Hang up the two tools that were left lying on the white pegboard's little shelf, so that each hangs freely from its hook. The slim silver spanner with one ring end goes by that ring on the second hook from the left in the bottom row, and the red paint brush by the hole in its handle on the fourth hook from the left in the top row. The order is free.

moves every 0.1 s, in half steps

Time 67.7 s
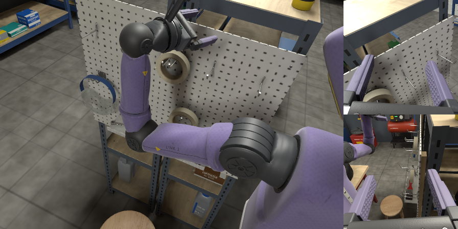C545 R636562365403507525524496597068e674598314 L530563381576507564557539428068e499614339

R501500496 L501498496
R501502496 L501502496
R501510496e499510504 L501510496e502512505
R502522494e499522504 L501520496e503522508
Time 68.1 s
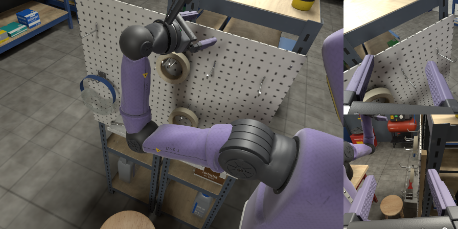C545 R637564365403507525524496597068e674599314 L530565382576507564557539428068e500615339

R501532496e499532504 L501530496e503532508
R501540496e499540504 L501540496e506542507
R501548496e499546502 L501548496e508550507
R500546496e499546502 L502546494e506548507
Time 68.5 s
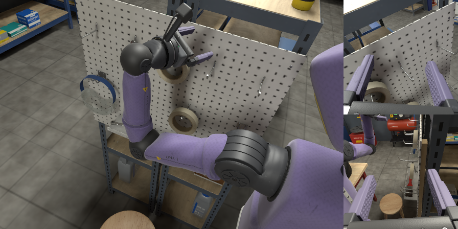C545 R637574365403507525525496597068e674608314 L530575382576507564557539428068e501624341

R500544494e499544502 L502542494e502544505
R502540494e499542504 L501540496e502540505
R501540496e499540504 L501540496e502540505
R501538496e500538504 L501536496e500538504
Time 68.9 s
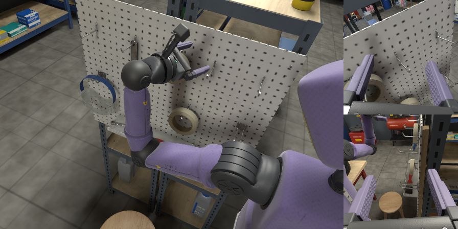C545 R637583365403507525524496597068e674618314 L530584382576507564557539428068e502634342

R501540496e500540504 L501536496e500538504
R501540496e499542504 L501540496e502540505
R500540496e500542504 L501542496e502542505
R500542496e500544504 L501540496e502542505
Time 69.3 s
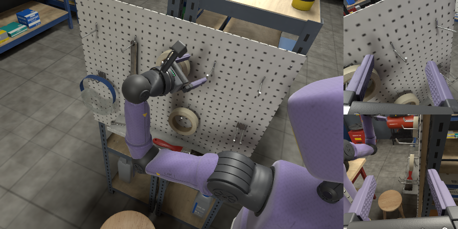C545 R637592365403507525524496597068e675627314 L530594382576507564557539428068e502643342

R501540496e500542504 L501538496e500540504
R501542496e500542504 L501540496e502542505
R501540496e500542506 L501540496e502540505
R501540496e500544504 L501540496e502542505
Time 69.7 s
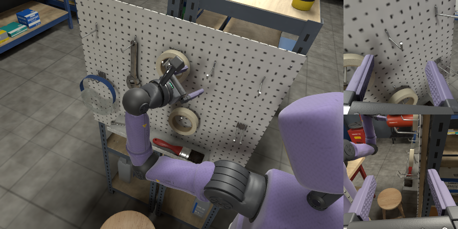C545 R637602365403507525524496597068e675637315 L530603382576507564557539428068e503652344

R500540496e500544504 L501540496e502542505
R500540494e500544504 L501540496e504542506
R502536494e500540504 L500536496e502538507
R501530496e501534509 L500528496e497530507
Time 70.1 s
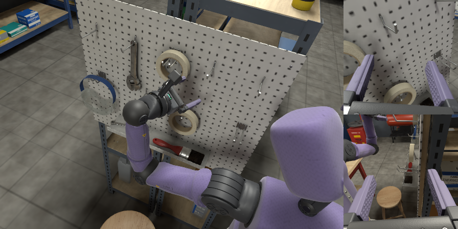C545 R637610365403507525524496597068e675646315 L530611382576507564557539428068e503662345

R500518496e499524508 L502518494e497520507
hold
hold
hold
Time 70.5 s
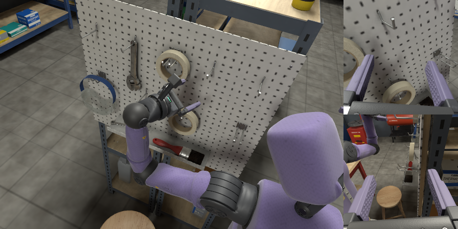C545 R636612365403507525524496597068e676649316 L530613381576507564557539428068e503664346

hold
hold
L501502498493496497497
L500504500483490494495
L499508502478486491500
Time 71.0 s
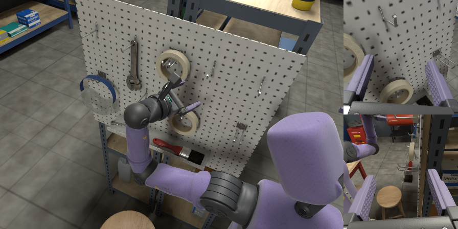C545 R636612365403507525524496597068e676649316 L530614382574510567561533428067e502664345

L499514502474484490500
L499520504470482489497
R501500496 L496522505471482487494
L495524507471482487500
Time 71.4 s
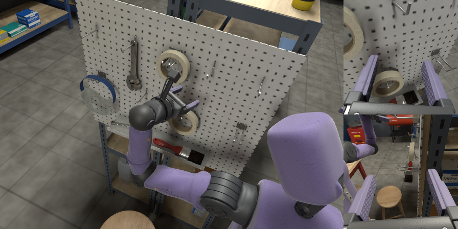C545 R636612365403507525524496597068e676649316 L530618383566519573572511432057e502664344

L495526507470484489500
L493528506470484489500
L493528506470482489495
L493530506470482489500
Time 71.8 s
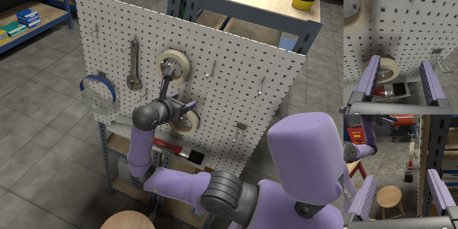C545 R636612365403507525524496597068e676649316 L528624386558530575581489442052e501665342

L493532506470482489497
L492534505470482489500e491500479
L492534505470482489500e485498471
L490534503470482489500e491498479
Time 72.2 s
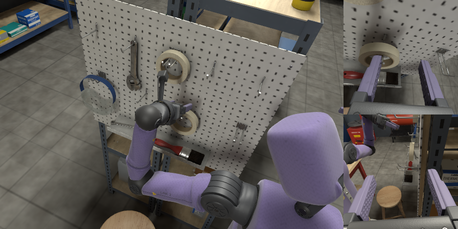C545 R637612365403507525524496597068e676650316 L526632388551543574586469458049e500665338

L490534503470484489495e494498487
L492536505470484489500e492496482
L490536505470482489497e491496479
L490536503472482489500
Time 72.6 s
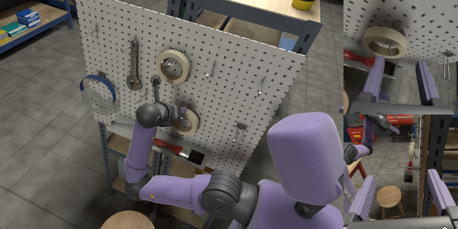C545 R636612365403507525524496597068e676649316 L524640390546555570586454479041e498665334

L491538501472482489500
L491540501470482489500
L491540501470482489495e491490484
L492540499470484489500e490490481
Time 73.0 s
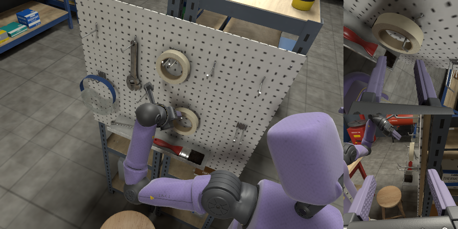C545 R637612365403507525524496597068e676650316 L521650391543566562583444502036e497665331

L492538499470484489497e495494492
L492540499470482489500e497494497
L492542499470482489500
L493542497470482489500
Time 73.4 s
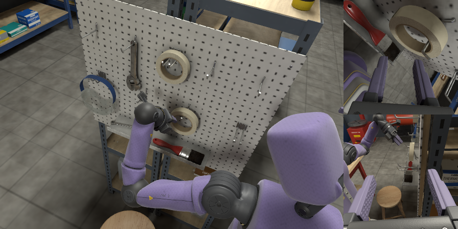C545 R637612365403507525524496597068e676650316 L519659391542575551575440526033e497664329

L494542498470482489500
L497542497472482489500
L497542497472484489500
L497542497470484489500
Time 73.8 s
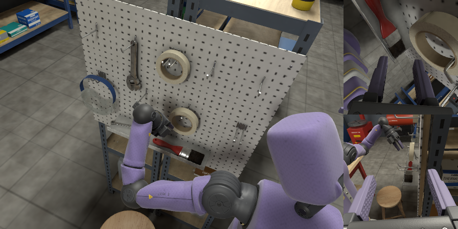C545 R636612365403507525524496597068e676650316 L518669391543582539565442549033e496665328

L499542497470482489500
L501544498470482489500
L503544499470482489500
L504544500470482489500
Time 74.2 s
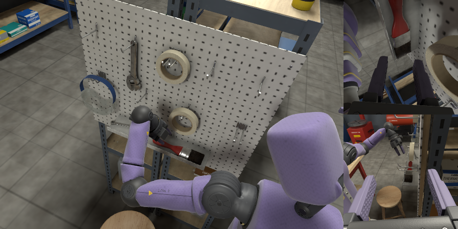C545 R636612365403507525524496597068e676650316 L518679392547585525552451570033e496664329

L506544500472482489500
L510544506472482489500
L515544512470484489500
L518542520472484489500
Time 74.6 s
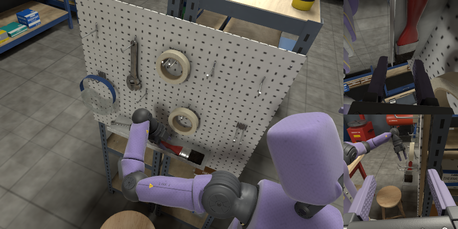C545 R636612365403507525524496597068e676650316 L520690394552585511538466586033e496662333

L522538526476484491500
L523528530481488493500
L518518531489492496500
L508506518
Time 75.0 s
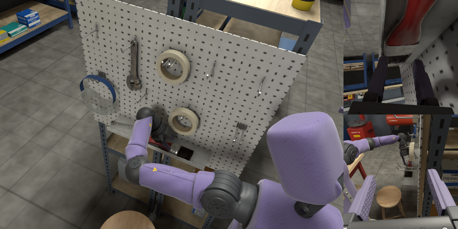C545 R636612365403507525524496597068e676650316 L525697401556583503528478594033e498657342

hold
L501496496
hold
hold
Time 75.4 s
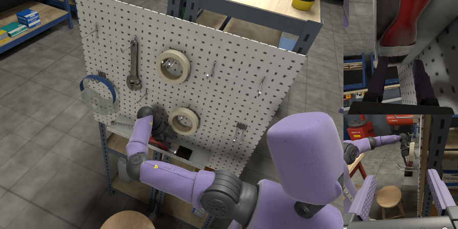C545 R636612365403507525524496597068e676650315 L525698402556583503527478594033e498656343

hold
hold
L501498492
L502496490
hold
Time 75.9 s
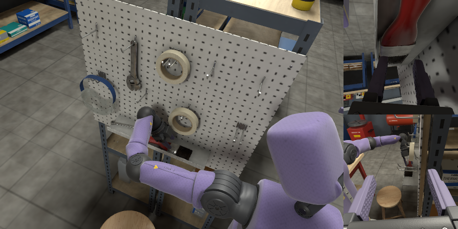C545 R636612365403507525524496597068e676650316 L525697401556583504527477594033e498656343

hold
hold
L484500496497502507497
L467504498495504518500
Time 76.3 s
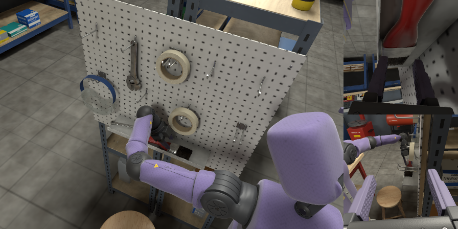C545 R637612365403507525524496597068e676650316 L523698402553585502529480594033e498655344

L463506501493504523500
L467506502493504525500
L473504505495504524500
L481502506496504522500
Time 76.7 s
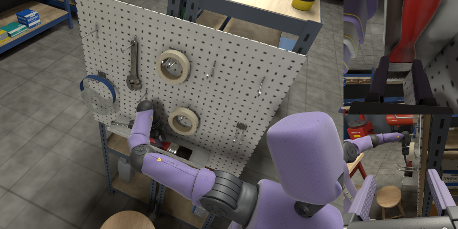C545 R636612365403507525524496597068e676650316 L516699404537593496535490593030e500652348

L485502505494504521500
L486504508495504519500
L489506511496504516500
L494508510498502512500
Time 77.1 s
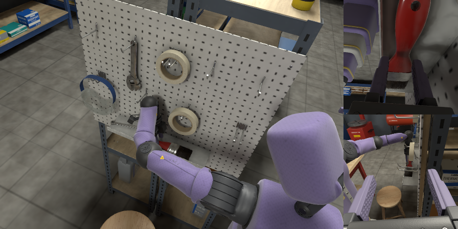C545 R637612365403507525524496597068e676650315 L513701407525597491538499592030e504655353

L498514506
L501520498499500502500
L500522494
L502520494
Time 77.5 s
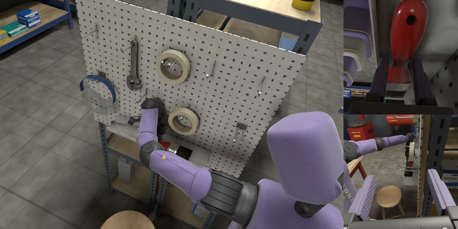C545 R636612365403507525524496597068e676650315 L512705407523597490538500592030e507657355

L502512494
hold
L501498496502500501470
hold
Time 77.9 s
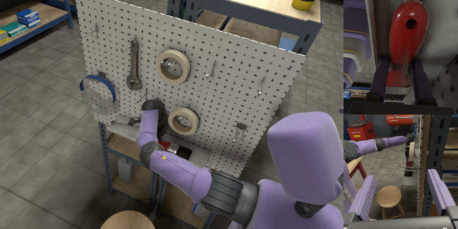C545 R637612365403507525524496597068e676650315 L512706407523597491538500592025e507657355

hold
hold
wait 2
L502482494
L499464491
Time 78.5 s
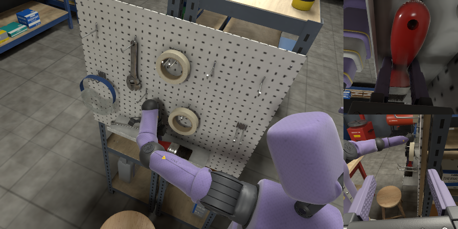C545 R636612365403507525524496597068e676650316 L512705407522597491538500592022e506657355

L490460470502504501500
L481462448504508501500
L483466442504514501500
L492470448504518501500e484362481
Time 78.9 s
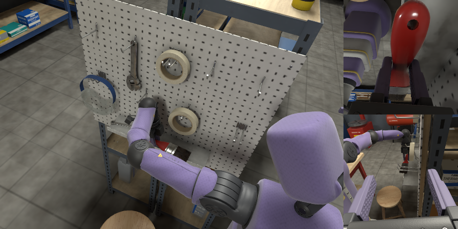C545 R636612365403507525524496597068e676650315 L509697400520598492544498590022e498643347

L496474449504516501500e503370486
L488472446506514500500e506408474
L487460439507522503500
L485446428511530504500
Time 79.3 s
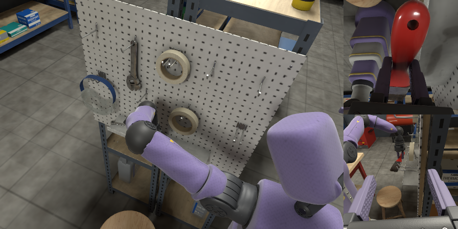C545 R637612365403507525524496597068e676650316 L507691389517598494557495582022e499619341

L489436427511534504500
L496430437511534504500
L502426449513534505500
L508424458513536505500
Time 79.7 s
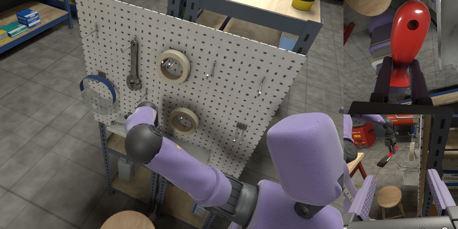C545 R636612365403507525524496597068e676650316 L506676376513599501576490565022e501605324

L513422466511536504500e504488439
L516420474511536504500e490514443
L519418479513536505500e482530457
L523416485513536505500e478538474
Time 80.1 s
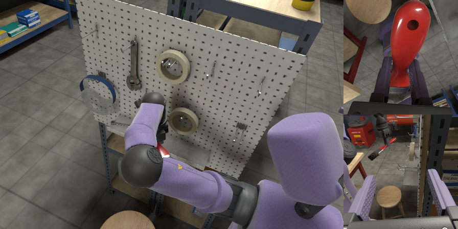C545 R637612365403507525524496597068e676650316 L510659370510599507591488540022e500606311

L525414490513536505500e478538496
L528414494513534505500e488522510
L533416498513534505500
L534416500513536505500
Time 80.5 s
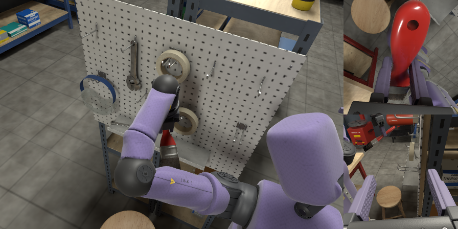C545 R636612365403507525524496597068e676650316 L515642369508599514598489518022e498610310

L538416502513536505500
L539416504514536503500
L541420505514536503500
L542426508514536503500
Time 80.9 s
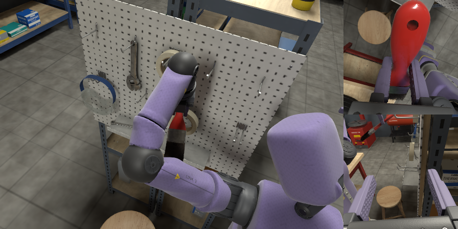C545 R637612365403507525524496597068e676650316 L524622371509597522599494486022e501604315

L543434510513534505500
L542444514513532505500
L536464518510526502500
L530482522506516500500
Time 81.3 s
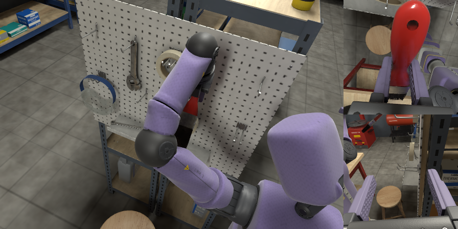C545 R637612365403507525524496597068e676650316 L533610374511596527593499464022e507598320

L517494517
L506498507503502499500
hold
hold
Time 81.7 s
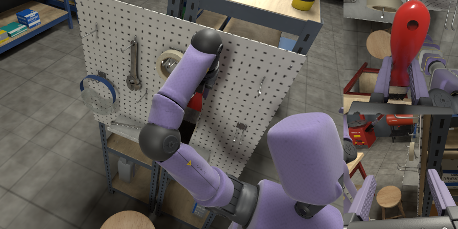C545 R637612365403507525524496597068e676650316 L535610377512595529592500460022e508597322

L500498496
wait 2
L499500497
hold
L499498497
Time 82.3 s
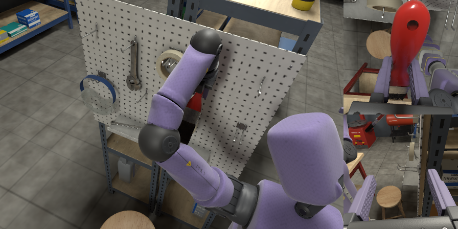C545 R637612365403507525524496597068e676650316 L535610377512595529592500461022e508597322

hold
hold
L503502499498500499500
L502506501494500498500
L502508501
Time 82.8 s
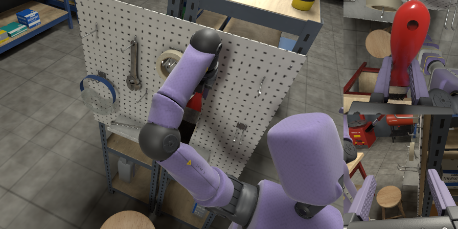C545 R637612365403507525524496597068e676650316 L535610377513595527592498461022e508597323

L504510501
L504512501
L501512503
L501512503
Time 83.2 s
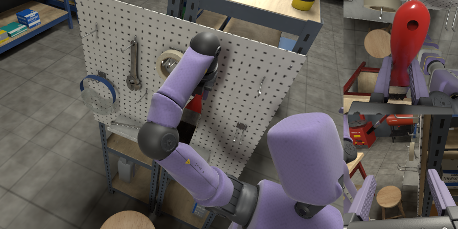C545 R637612365403507525524496597068e676650316 L536613378513596526592498461022e507597323

L502512501
L502512501
L502512501
L503510499505500498500
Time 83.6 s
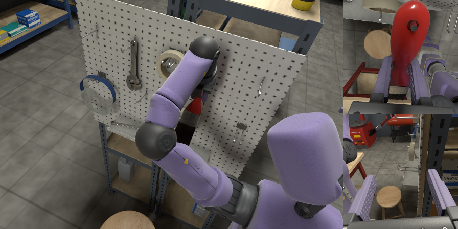C545 R637612365403507525524496597068e676650316 L536616380513596526592498461022e506599324

L502506501510500497500
L503508503513500494500
L503510503518500492500
L504510506521498491500
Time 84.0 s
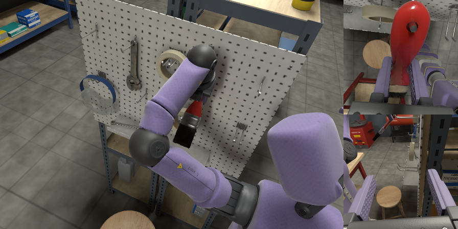C545 R637612365403507525524496597068e676650316 L537618381517592535592498461022e503603322

L503512508523500490500
L505512510526500488500
L505510510526500488500
L505510510525500490500
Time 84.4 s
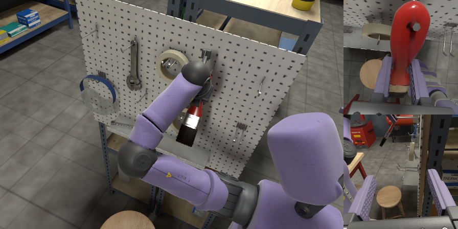C545 R637612365403507525524496597068e676650316 L538621384525581554592498460022e497611320

L506510511525500490500
L506508511528500489500
L506508511528500489500
L506506511526500488500
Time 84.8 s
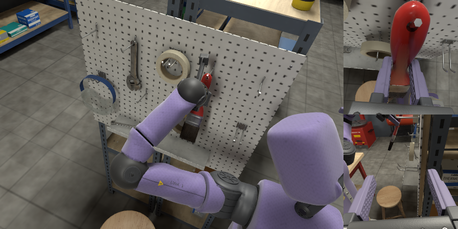C545 R637612365403507525524496597068e676650316 L540623388531565569592498460022e493620317

L506506511526500488500
L506504513526500488500
L506504513525500490500
L506502511525498490500
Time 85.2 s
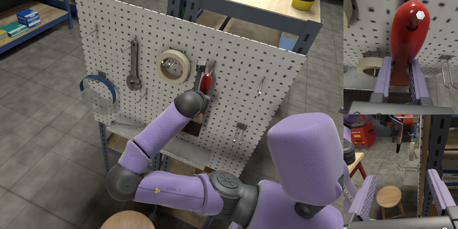C545 R637612365403507525524496597068e676650316 L541624392536547580591498460022e492625314

L506502511523500491500
L506500511515500493500
L506498511508500497500
L504498506
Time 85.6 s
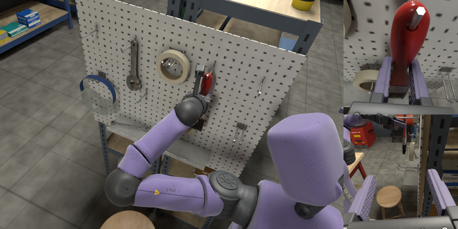C545 R637612365403507525524496597068e676650316 L543625395538535585591498460022e491627313

hold
hold
hold
hold
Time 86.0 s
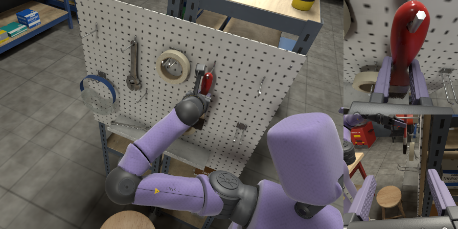C545 R637612365403507525524496597068e676650316 L543624395539535585591498459022e491627313

L501498498502500501516
hold
hold
hold
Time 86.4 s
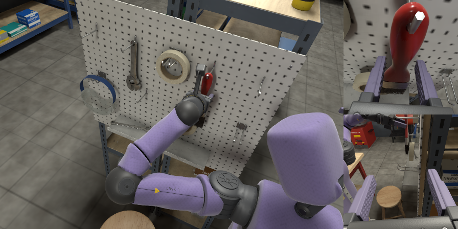C545 R637612365403507525524496597068e676650316 L543624395538534586591499459038e491627313

hold
hold
hold
hold
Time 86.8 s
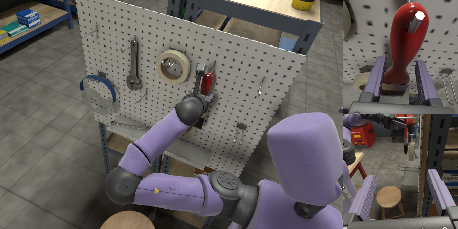C545 R637612365403507525524496597068e676650316 L543624395538534586591499459038e491627313

hold
L484500475
L465504457498498499500
L439516464496490499500
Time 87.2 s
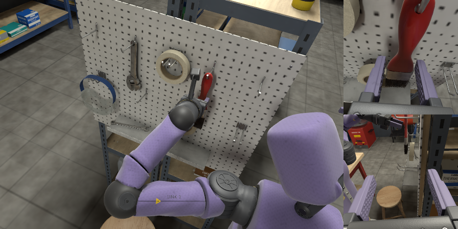C545 R637612365403507525524496597068e676650316 L538625390537535586592498461038e492629306

L417530483493480497500
L406542498490474498500e507520464
L406552505488470498500e504524478
L410560506488468498500e505514481
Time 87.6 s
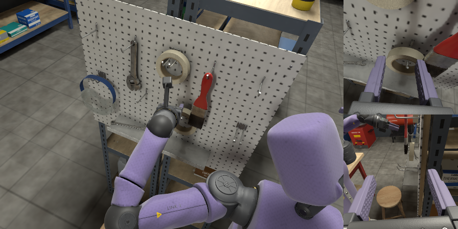C545 R637612365403507525524496597068e676649316 L520634390523540589597494477038e494635297

L417564505488466498500e506498483
L425566506486464497500e502492494
L433568508486466497497
L438570511488466498500
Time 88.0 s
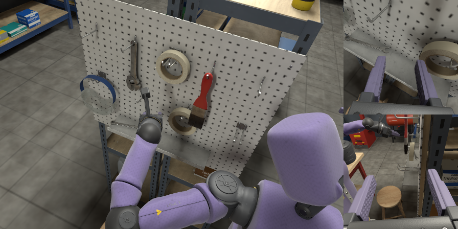C545 R637612365403507525524496597068e676649316 L502651393500549587599490506038e494635295

L444570513488466498500
L451570516486464497500
L456570520485464499500
L458568525487466499500
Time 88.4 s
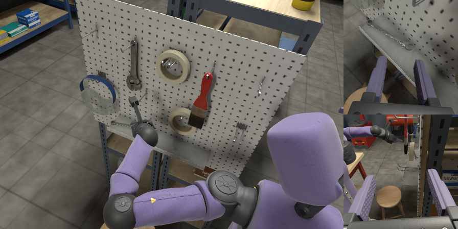C545 R636612365403507525524496597068e676649316 L491667397479557580594490532035e492637303

L463566529488466498500
L466566534488466498497
L468566539488466498500
L468564545488466498500
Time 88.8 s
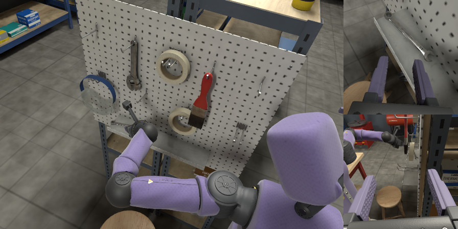C545 R636612365403507525525496597068e676649316 L484682406463565567583492555032e490641318

L470560551488466498500
L470556557486466497500
L469552563486466497500
L473544565488468498500
